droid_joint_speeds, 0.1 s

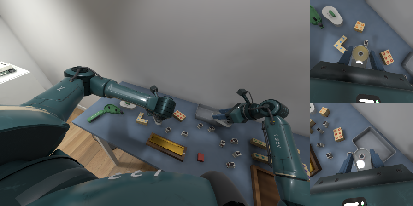R joints 37 11 -17 79 -130 81 -44, 592 -86 950, 31 60 -74, 89 -45 0, 51. L joints 76 40 -98 119 -144 100 117, 466 203 964, 53 38 -76, 59 -81 0, 51. Torso joints 466. Base. Camera 103 36 1398, 65 32 -69, 44 -90 0

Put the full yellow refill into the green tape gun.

[-0.02, 0.00, 0.00, -0.01, 0.00, -0.02, -0.01, 0.63, -0.08, 0.49, 0.08, -0.05, 0.06, 0.09, 0.26, 0.63, 0.012, 0.000, 0.000, 0.00]
